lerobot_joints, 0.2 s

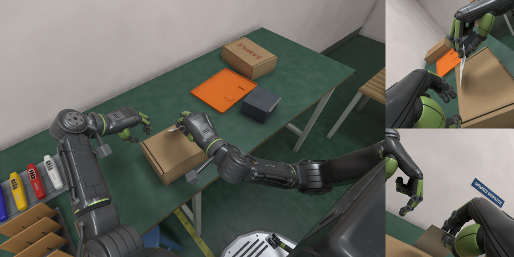R joints 22 -5 -53 106 -56 -70 58, 517 53 924, 77 0 -64, 64 -9 77, 0, tips 15 40 123, 23 53 125, 6 53 124, -10 43 57, -22 41 52. L joints 59 28 -31 62 92 -87 -65, 582 165 906, 6 -26 -96, -10 96 -27, 28, tips 15 -25 124, 24 -68 126, 6 -68 126, -10 -40 66, -22 -39 60. Torso joints 358. Base. Camera 135 282 1445, 52 -37 -77, -61 -79 -3
{"right_j1.pos": 22.0, "right_j2.pos": -4.6, "right_j3.pos": -53.2, "right_j4.pos": 106.3, "right_j5.pos": -56.0, "right_j6.pos": -70.4, "right_j7.pos": 58.4, "right_grip.pos": 0, "right_thumb_x.pos": 14.9, "right_thumb_y.pos": 40.0, "right_thumb_z.pos": 123.5, "right_index_x.pos": 23.5, "right_index_y.pos": 52.7, "right_index_z.pos": 125.2, "right_middle_x.pos": 5.8, "right_middle_y.pos": 52.7, "right_middle_z.pos": 123.6, "right_ring_x.pos": -9.7, "right_ring_y.pos": 42.8, "right_ring_z.pos": 57.1, "right_little_x.pos": -21.8, "right_little_y.pos": 41.3, "right_little_z.pos": 52.1, "left_j1.pos": 59.5, "left_j2.pos": 27.9, "left_j3.pos": -31.4, "left_j4.pos": 62.1, "left_j5.pos": 92.0, "left_j6.pos": -87.3, "left_j7.pos": -65.3, "left_grip.pos": 29, "left_thumb_x.pos": 15.0, "left_thumb_y.pos": -25.3, "left_thumb_z.pos": 124.3, "left_index_x.pos": 23.9, "left_index_y.pos": -67.8, "left_index_z.pos": 125.6, "left_middle_x.pos": 6.3, "left_middle_y.pos": -68.0, "left_middle_z.pos": 125.5, "left_ring_x.pos": -9.7, "left_ring_y.pos": -39.9, "left_ring_z.pos": 66.4, "left_little_x.pos": -21.6, "left_little_y.pos": -39.2, "left_little_z.pos": 60.1, "t1.pos": 358.4, "forward.pos": 0.0, "left.pos": 0.0, "turn_left.pos": 0.0}

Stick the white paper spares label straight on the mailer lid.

{"right_j1.pos": 24.6, "right_j2.pos": -1.9, "right_j3.pos": -59.8, "right_j4.pos": 102.7, "right_j5.pos": -56.7, "right_j6.pos": -74.7, "right_j7.pos": 67.1, "right_grip.pos": 0, "right_thumb_x.pos": 15.2, "right_thumb_y.pos": 42.3, "right_thumb_z.pos": 123.0, "right_index_x.pos": 23.7, "right_index_y.pos": 51.7, "right_index_z.pos": 124.4, "right_middle_x.pos": 5.4, "right_middle_y.pos": 50.7, "right_middle_z.pos": 122.8, "right_ring_x.pos": -9.8, "right_ring_y.pos": 43.0, "right_ring_z.pos": 57.0, "right_little_x.pos": -21.3, "right_little_y.pos": 40.6, "right_little_z.pos": 52.8, "left_j1.pos": 59.4, "left_j2.pos": 27.9, "left_j3.pos": -31.4, "left_j4.pos": 62.2, "left_j5.pos": 92.0, "left_j6.pos": -87.3, "left_j7.pos": -65.2, "left_grip.pos": 29, "left_thumb_x.pos": 15.5, "left_thumb_y.pos": -25.5, "left_thumb_z.pos": 124.8, "left_index_x.pos": 24.0, "left_index_y.pos": -67.9, "left_index_z.pos": 125.9, "left_middle_x.pos": 6.2, "left_middle_y.pos": -67.7, "left_middle_z.pos": 125.2, "left_ring_x.pos": -9.7, "left_ring_y.pos": -39.9, "left_ring_z.pos": 66.4, "left_little_x.pos": -21.4, "left_little_y.pos": -39.2, "left_little_z.pos": 60.2, "t1.pos": 358.2, "forward.pos": 0.0, "left.pos": 0.0, "turn_left.pos": 0.0}
